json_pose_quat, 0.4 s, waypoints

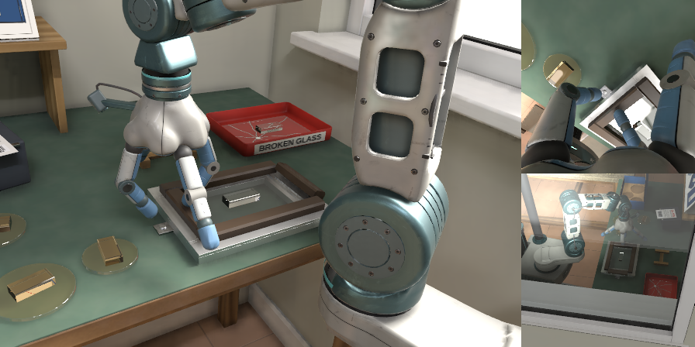R 459 223 846, 1 -1 -100, 10 -99 1, 37, tips 0 -28 157, 124 0 139, 0 28 157, -124 0 138. Camera -89 386 1203, 77 -43 -47, -44 -89 8
{"arm": {"position": [0.459, 0.223, 0.846], "rotation": [0.007, 0.999, 0.051, 0.002], "gripper": 0.037, "thumb": [0.000, -0.028, 0.157], "index": [0.124, 0.000, 0.139], "middle": [0.000, 0.028, 0.157], "ring": [-0.124, 0.000, 0.138]}}

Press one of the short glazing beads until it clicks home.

{"arm": {"position": [0.459, 0.220, 0.874], "rotation": [-0.038, 0.996, 0.050, 0.068], "gripper": 0.038, "index": [0.124, 0.000, 0.138], "middle": [0.000, 0.028, 0.158], "ring": [-0.123, 0.000, 0.138]}}
